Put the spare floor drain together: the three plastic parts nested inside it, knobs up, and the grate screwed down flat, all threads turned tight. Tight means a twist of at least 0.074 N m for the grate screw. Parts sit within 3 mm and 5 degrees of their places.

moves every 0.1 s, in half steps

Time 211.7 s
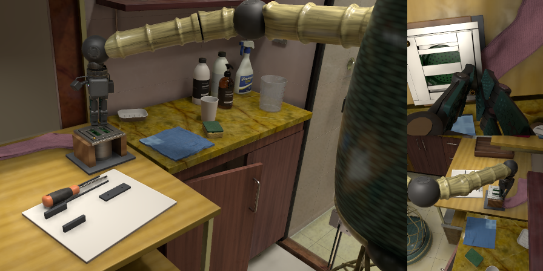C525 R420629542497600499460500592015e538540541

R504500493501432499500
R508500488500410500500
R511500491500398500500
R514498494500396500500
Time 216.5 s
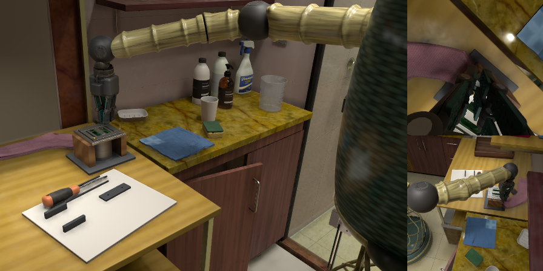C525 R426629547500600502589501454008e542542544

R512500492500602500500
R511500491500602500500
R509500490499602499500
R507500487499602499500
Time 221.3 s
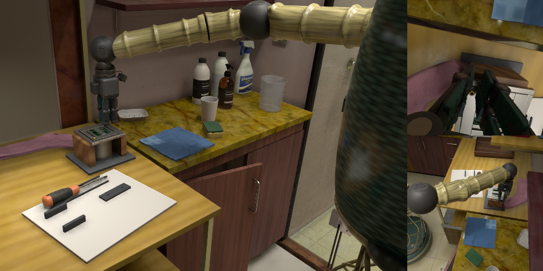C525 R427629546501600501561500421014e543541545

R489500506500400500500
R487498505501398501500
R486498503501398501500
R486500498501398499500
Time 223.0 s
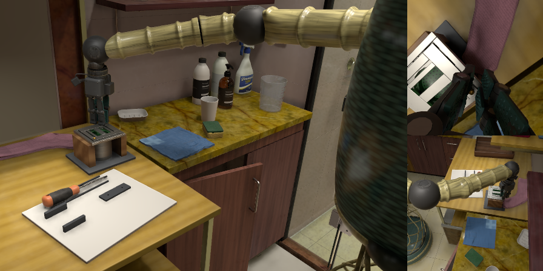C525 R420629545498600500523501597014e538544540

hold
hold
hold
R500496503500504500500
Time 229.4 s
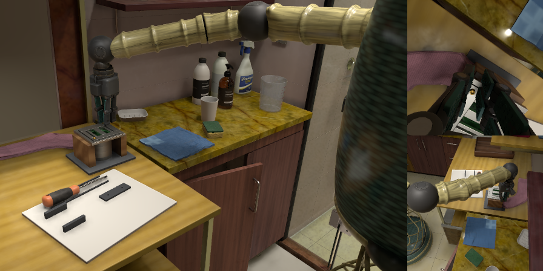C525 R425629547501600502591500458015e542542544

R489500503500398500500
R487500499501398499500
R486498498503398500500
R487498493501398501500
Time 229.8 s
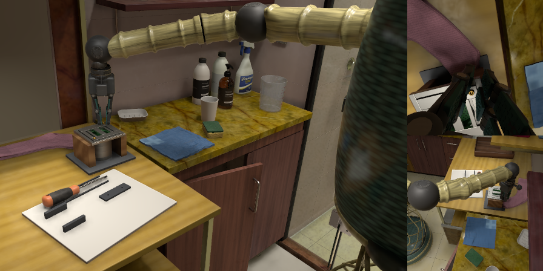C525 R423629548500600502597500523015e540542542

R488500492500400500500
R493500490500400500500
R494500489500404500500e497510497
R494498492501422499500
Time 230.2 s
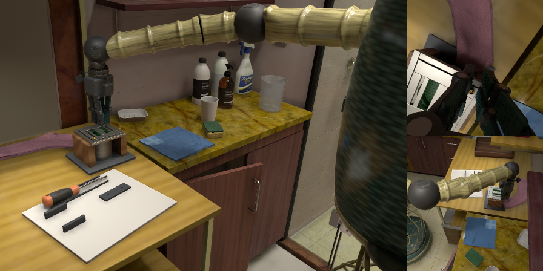C525 R421629546498600501548500588015e539543541

R497500494501446499500
R498500496500472500500
hold
R500498500
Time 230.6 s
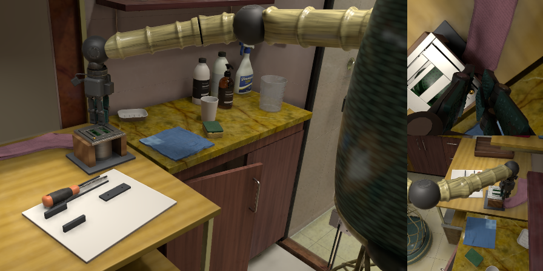C525 R420629545498600501524500597015e538544540

hold
hold
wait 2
R500498500500500500485
hold
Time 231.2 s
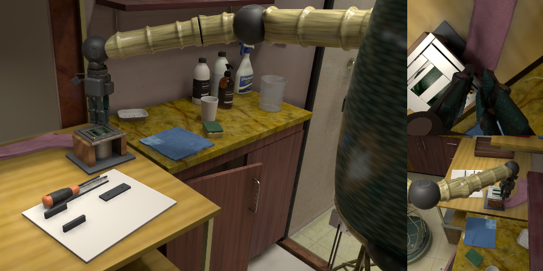C525 R420629545498600501525500597012e538544540

hold
hold
R501498501501504501500
R502498504501520501500
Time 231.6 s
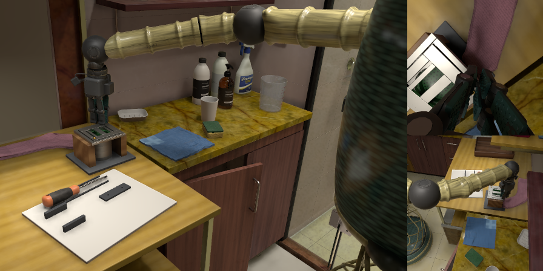C525 R420629545498600501526500597008e538544540

R502498507500542500500
R505498510500570500500
R509498511500590500500
R509498511500598500500
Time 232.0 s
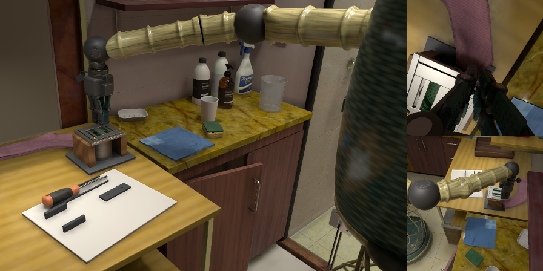C525 R421629546498600501560500580008e539543541

R513498509500602500500
R513498507500602500500
R513500504500602500500
R514500502499602499500e503502506
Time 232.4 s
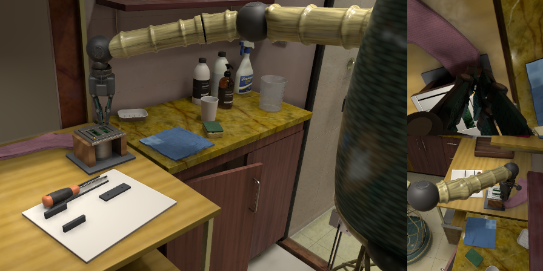C525 R423629547499600502598501518008e541542543

R514500499499602499500e507504507
R514498497500602500500e507500510
R513498495500604500500
R510498493500604500500
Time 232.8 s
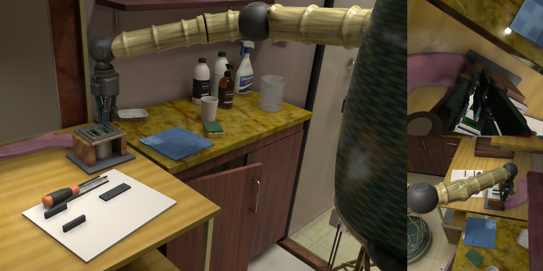C525 R426629547501600502584501446008e543542544

R508498491500602500500
R505498488500602500500
R502498489500602500500
R501498487500604500500
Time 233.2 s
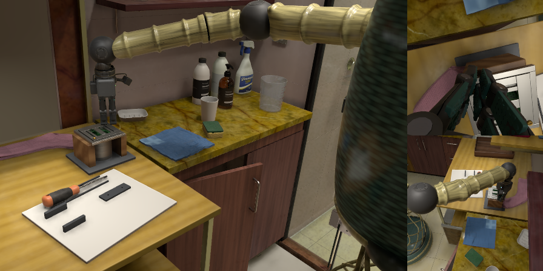C525 R428629545502600501525500403008e543541545

R500500489499604501500
R497498489499604501500
R493498490500602500500e497506494
R491498492500602500500
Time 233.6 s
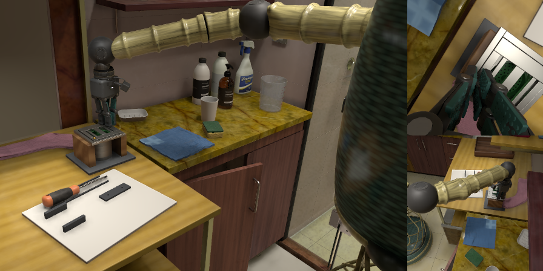C525 R427629542502600499451500413008e542541544

R490500493501604501500
R488500495501606501500
R486500498501608501500
R486498501499608501500
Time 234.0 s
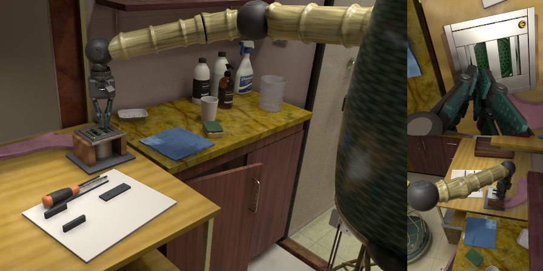C525 R425629540501600498402500481008e541541543

R486498503500606503500
R486500506501606501500
R489500509501606501500
R491498510501606501500
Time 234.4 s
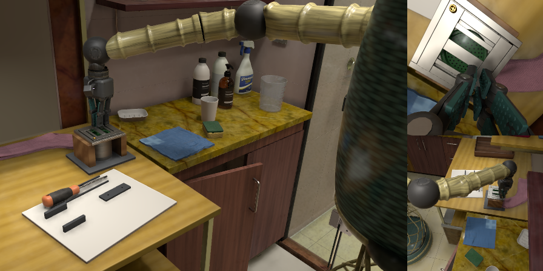C525 R422629540498600498417500556008e539540541

R492500512501598499500
R495500512501578499500
R498498509501556501500
R500498506501530501500
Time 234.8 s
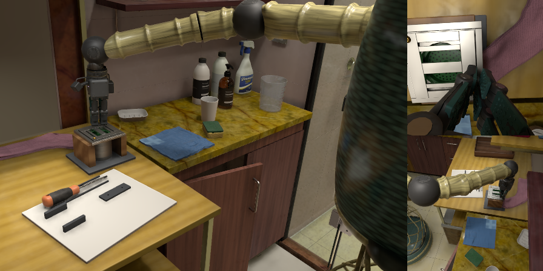C525 R420629542498600499462500592008e538540540

hold
R500500503501502499500
hold
hold
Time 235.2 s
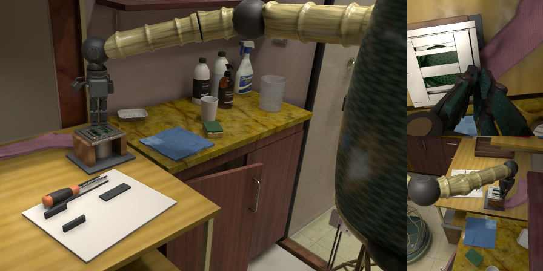C525 R420629542498600499466500594008e537540540

R501498501500500500510
R500498500500496500507
R501498496500478500500e503508503
R502498491500458500500
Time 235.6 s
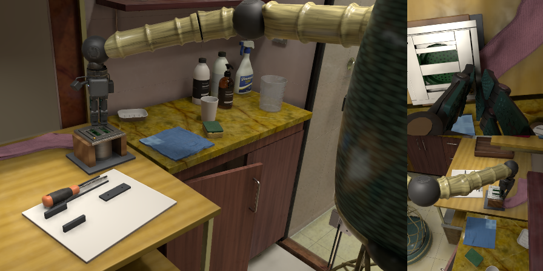C525 R420629542498600499460500592015e538540540

R505500491501432499500
R508498491501410501500
R511500491500398500500
R513500495500396500500
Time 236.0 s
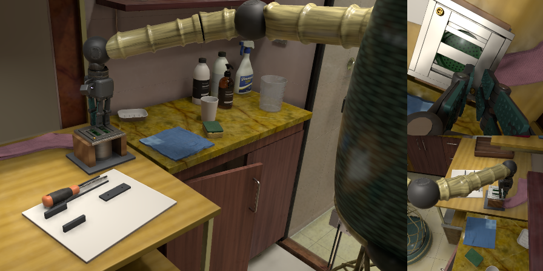C525 R422629541499600498415500552015e539541541

R511500494500394500500
R514500497500394500500
R514498499501394499500
R513498504501394499500
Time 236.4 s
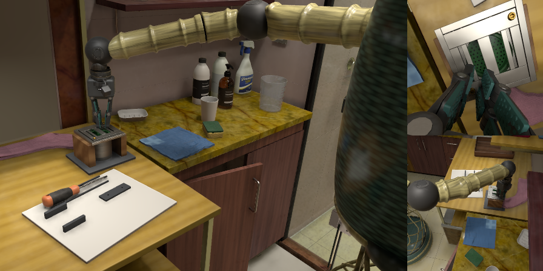C525 R425629540500600498403500476015e541541543

R512500505500396500500
R512500508500398500500
R510500509500398500500
R506498511500398500500
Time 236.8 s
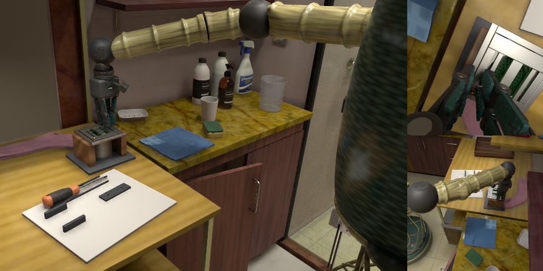C525 R427629542501600499439500420015e543540545

R503500511500398500500
R500500511501398499500e499508499
R499500513501400499500e501510499
R498500511500400500500
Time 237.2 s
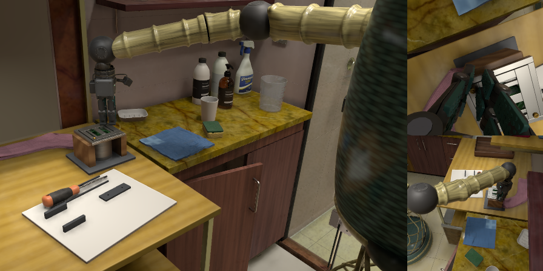C525 R428629544502600501520500402015e543542545

R496500513500398500500
R493498510501398499500
R490498507501400499500
R487500505500400500500
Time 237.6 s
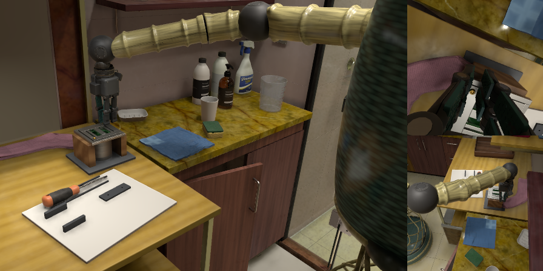C525 R426629547501600502582500442015e542542544

R487500505500398500500
R487500502500398500500
R487500499500398500500
R487500499500400500500
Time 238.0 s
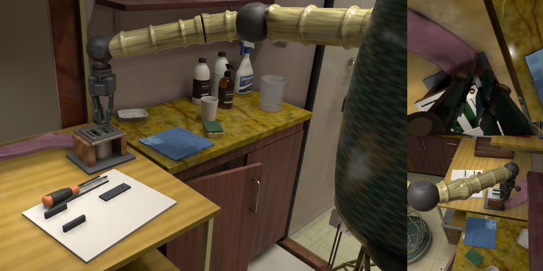C525 R424629548500600502600500505015e540542542

R488498495501400501500
R490498491501398501500
R490500491501400499500
R491500489501404499500
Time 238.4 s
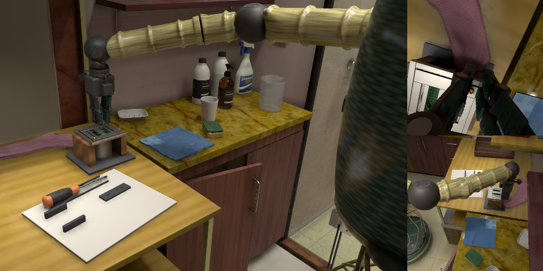C525 R421629547498600501570500572015e539543541

R495500490500422500500
R500500494500446500500
R501500499500472500500
hold
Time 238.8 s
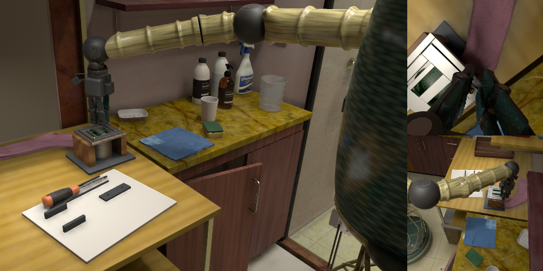C525 R420629545498600501526500597015e538543540

hold
hold
hold
R500498500500500500485
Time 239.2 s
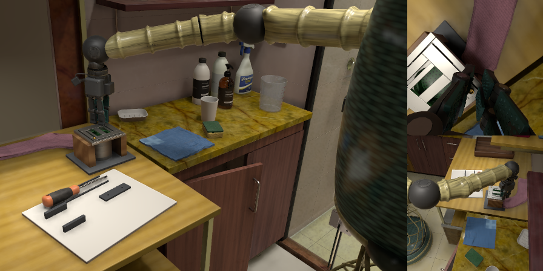C525 R420629545498600501524500597015e538543540

hold
hold
hold
R501498501500504500500
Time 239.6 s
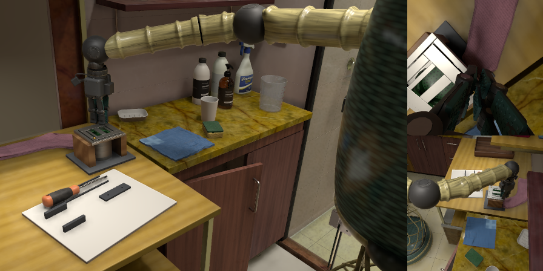C525 R420629545498600500525500597007e538543540

R502498504500520500500
R503498506500542500500
R505498510501570501500e506504505
R507498510501590501500
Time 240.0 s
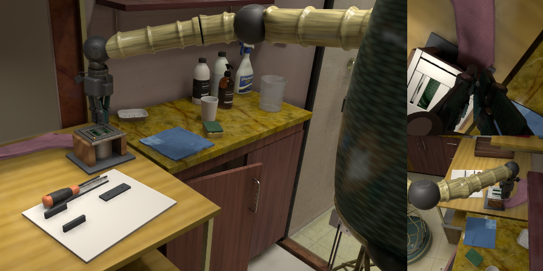C525 R421629546498600501560500580007e539544541

R510498509500598500500
R512498508500600500500
R513498507500600500500
R513498504500602500500
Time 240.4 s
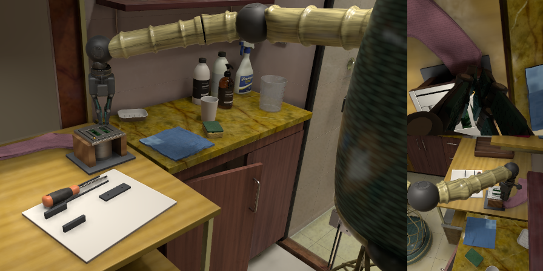C525 R423629547499600502598501518007e540543542

R514498502500602500500
R514498499500602500500
R511498497499600499500
R511498494499600499500
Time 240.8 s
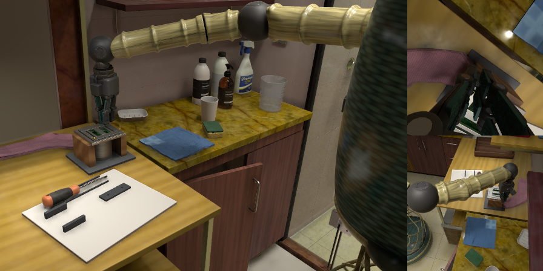C525 R426629547501600502584500446008e542542544

R510498493500602500500
R508498488501604501500e507502507
R505498488500598500500
R496500504499464499500
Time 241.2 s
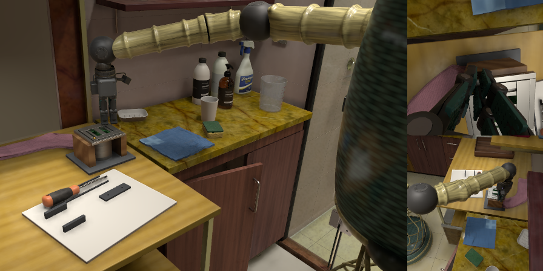C525 R428629545502600501534500406008e543542545

hold
hold
R499500501501486501500
hold
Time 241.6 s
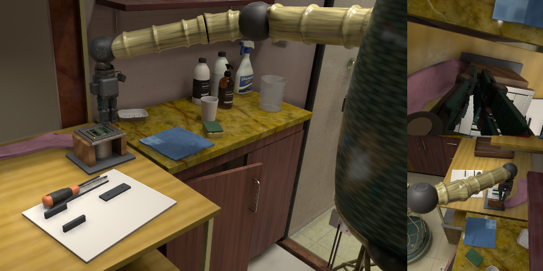C525 R427629546502600501563500422008e543542544

R500500500501500501510
R500500500501500501507
R499498499500498500500
R500500497
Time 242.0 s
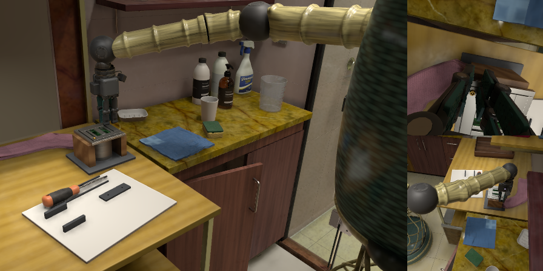C525 R427629546502600501563500422015e543542545

R500500497500494500500
R499500499500484500500
R497500503500472500500
R496500504501458501500
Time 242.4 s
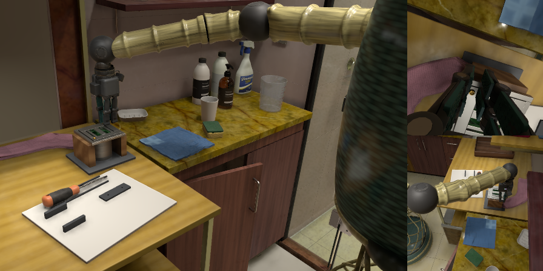C525 R427629547501600501571500430015e543542544

R494500503501454501500
R496500502503462500500
R497500500501476499500
R499502499500490500500
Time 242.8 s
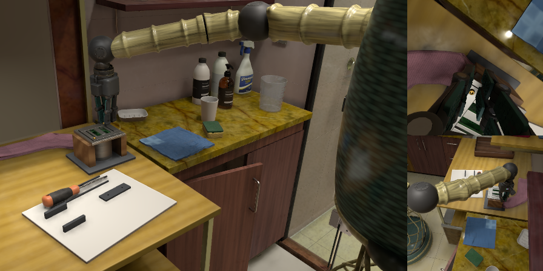C525 R426629547501600503588500453015e542542544

hold
hold
R500502500500500500485
hold
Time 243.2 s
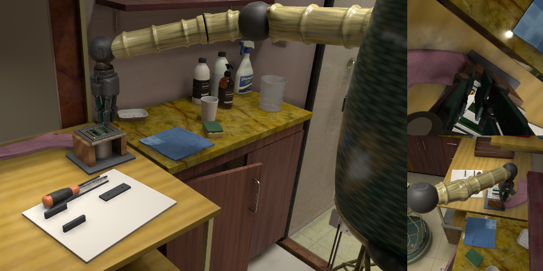C525 R426629547500600502588501453012e542542544

hold
hold
hold
hold
R503500500500512500500
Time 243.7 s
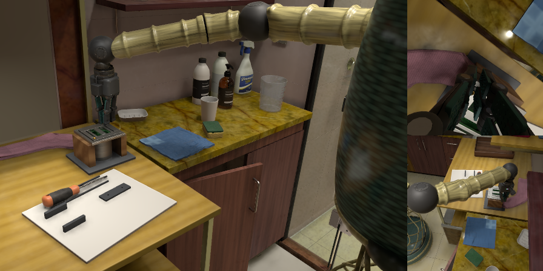C525 R426629547500600502588501453008e542542544

R504500498500524500500
R500500500500500500500
hold
hold
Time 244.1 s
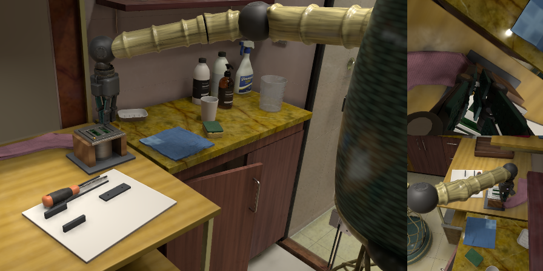C525 R426629547500600502587501450008e542542544

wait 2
R500500500500502500500
R501500499500516500500
R504500496500532500500
R505500494500550500500
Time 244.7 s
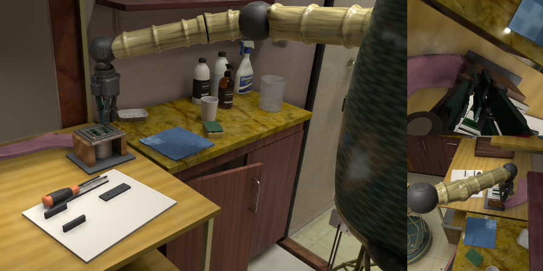C525 R426629547501600502580501441008e543542544

R507500493500564500500
R505500491500572500500
R504500490500574500500
R504500490500570500500
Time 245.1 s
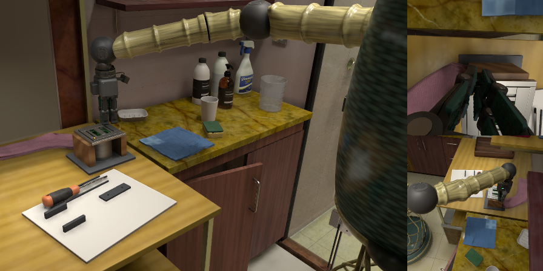C525 R428629545502600502542501409008e543541545

R501500490500566500500
R501500493500554500500
R500500494500538500510
R500502497499520501508
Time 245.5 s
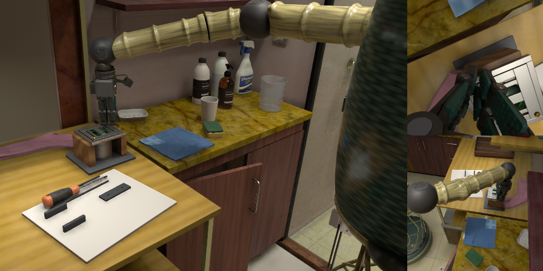C525 R428629544502600501503501400008e543540545

hold
hold
hold
hold
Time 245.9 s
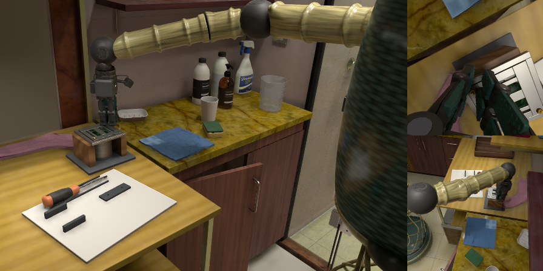C525 R428629544501600501500501400015e543540545

hold
hold
R501488499
R506474497501498501534
R524458489506496511500e547472541
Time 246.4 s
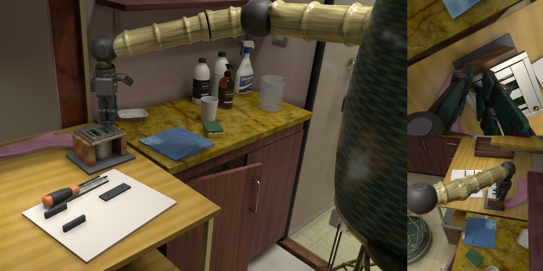C525 R428628543501600501500501400016e544539546

R550452478512494522500e586462569
R572458472515492531500e609460579
R582470467517490535500e615464573
R582480464517490535500e613476566
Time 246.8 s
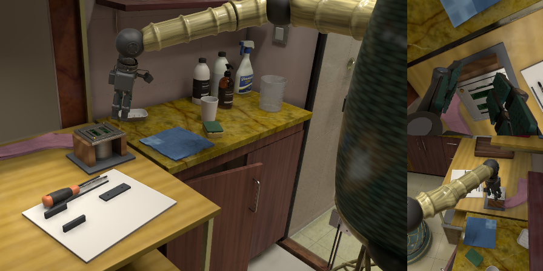C525 R442618538480597512505513401050e565531562

R579482461514490532500
R565488468509492522500
R543486480
R519496488
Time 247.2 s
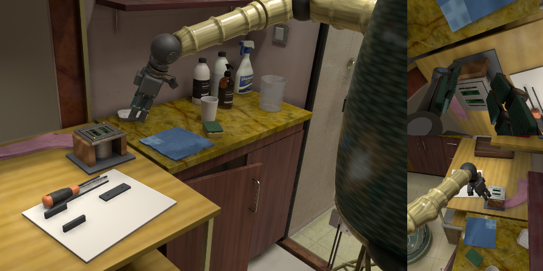C525 R456615531462591517507522403050e582528570

R504500496
hold
hold
hold
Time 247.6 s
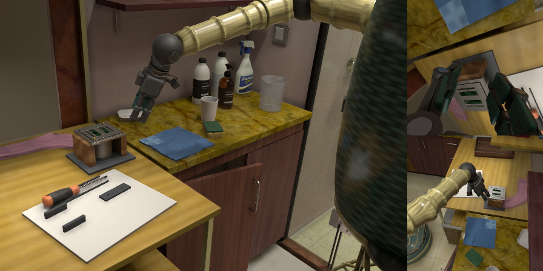C525 R457615531463591517507521403050e582528570

hold
hold
hold
hold
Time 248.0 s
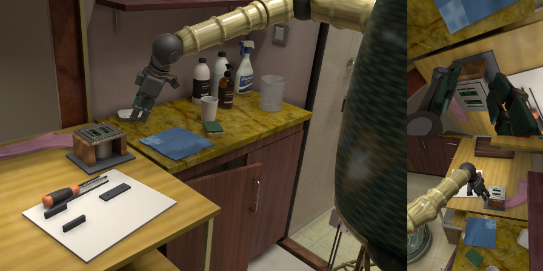C525 R456615531463591517507521403050e582528570

hold
hold
hold
hold
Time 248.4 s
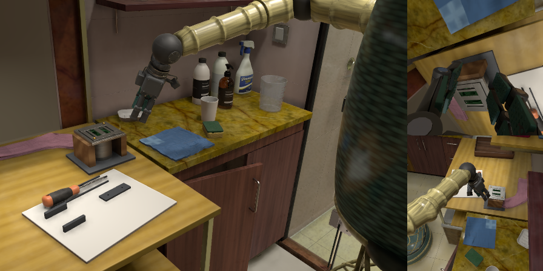C525 R456615531463591517507521403050e582528570

hold
hold
hold
hold
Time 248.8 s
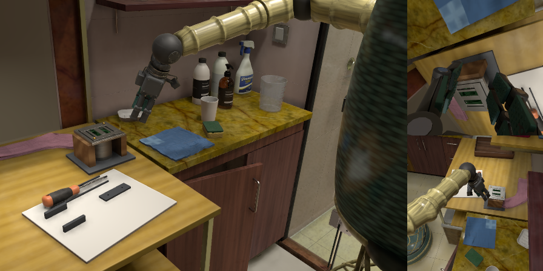C525 R457615531463591517507521403050e582528570

done
